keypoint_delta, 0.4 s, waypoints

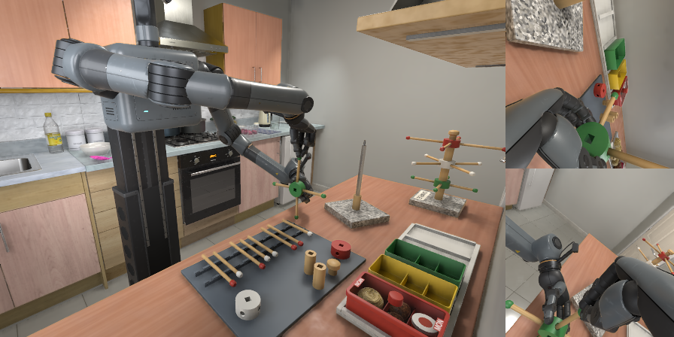R 165 213 875, 1 100 2, 72 -2 69, 0, tips 16 40 124, 24 51 125, 6 48 123, -13 41 63. L 172 350 882, -45 -24 -86, -53 -70 48, 46, tips 15 -14 123, 26 -76 125, 6 -76 124, -14 -43 56. Base. Camera 474, 0 30 95, 100 0 0

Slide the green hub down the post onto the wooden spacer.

R501522497498500498498500498t502508498i500494498m500499500r500500500 L502504500508510493492490507t506458487i500520496m499521493r500500500 B500500500
